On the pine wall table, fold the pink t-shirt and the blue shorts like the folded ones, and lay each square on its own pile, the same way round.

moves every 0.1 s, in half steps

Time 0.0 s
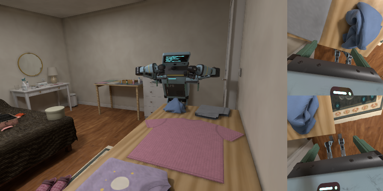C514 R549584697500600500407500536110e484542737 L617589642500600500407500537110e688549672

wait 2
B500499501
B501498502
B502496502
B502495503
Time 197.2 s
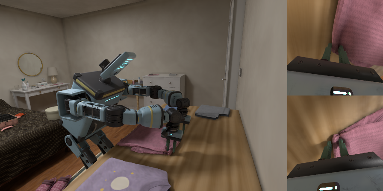C514 R533633451494600503410493543030e460572437 L557633501494600503410493543030e521572566

R500494500499500496500 L500494500499500496500
R498486501498500494503 L500488500499500496503e502484512
R496472501498500494500 L496474501498500494500
R493460503498500494500 L493460505498500494500
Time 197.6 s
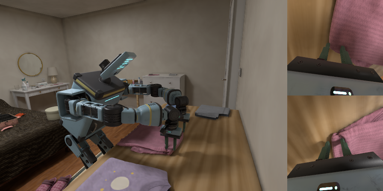C514 R532629451498600501410498543034e458570434 L557629501498600501410497543034e522569568

R489458504498500494500 L488458509498500494500
R482460505 L483460511
R467462508 L469462519
R453462516 L454462526498500501500
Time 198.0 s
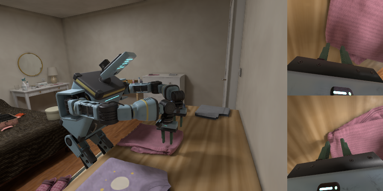C514 R527620453500600500410500543034e454565429 L552620505500600500410500543034e524564575

R436462523 L441462536e510474565
R425462529 L430462542e507472564
R417466530 L422468543e504476561
R413470531e455476461 L418472544e501482558
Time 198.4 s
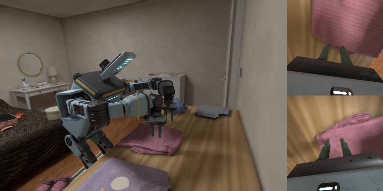C514 R510613459501600500410501543034e445561420 L537613514501600499410501543034e526559589

R413478531 L417478545e500486551
R416484532 L420484543e500490545
R422492530 L427492539e499494537
R427498528 L432498535e500496532
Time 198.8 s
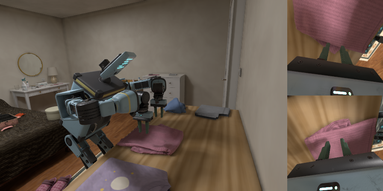C514 R493609465501600499410501543034e436557413 L520609523501600500410501543034e526556599

R431500527e486498491 L432502535e497496527
R431502527e477502485 L434502534e497496527
R431502527e477500485 L436502533e497498520
R432500528e479496489 L435502531e498498518
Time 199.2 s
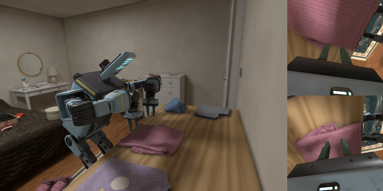C514 R478610471501600499410501543034e431557410 L506610530501600500410501543034e525555605

R432504528e483498489 L436506533e498498516
R433506528e486500492 L436506533e498498511
R433510528e489502494 L436508533e498498505
R437510526503500501500e492502497 L441510529e499500503
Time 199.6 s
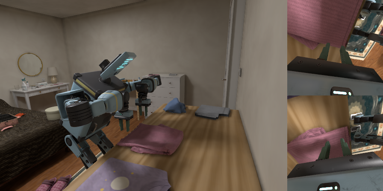C514 R463612477501600499410501543034e428557408 L492611537501600500410501543034e525555608

R462508517e496502500 L462508519e500502500
R487502505
hold
hold
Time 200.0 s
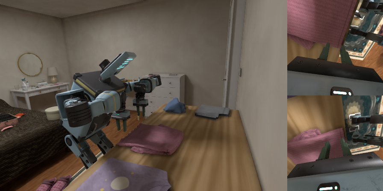C514 R460612478500600500410500543034e427557408 L489612539500600500410500543034e525555608

R497514503 L498514507
R494528507 L498530516
R493540509 L500542522
R494544511 L499546524
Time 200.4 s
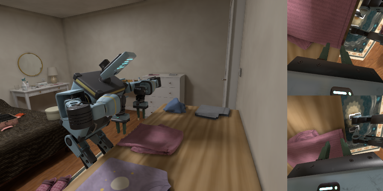C514 R459619479500600500410500543034e428560408 L489619542500600500410500543034e525559610

R491548510 L499548524
R491548510 L499550524500500500497
R494548507e511520506 L499550520500500500497e496524517
R495544504e506520504 L501546513
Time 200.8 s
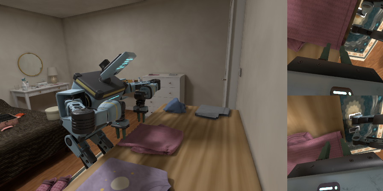C514 R458629481500600500410500543034e430566409 L489630547500600500410500543031e524565615

R498538501 L500540506
R498534501 L501536502
R500530500 L500530500
R500524500 L500524500
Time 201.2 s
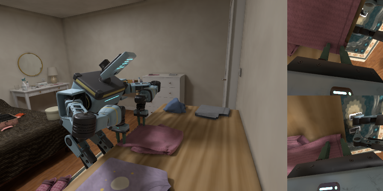C514 R457636481500600500410500543034e431571409 L489637547500600500410500543031e524569615

R500518500500500500497 L500518500
R500514500 L500512500
hold
L500510500
hold
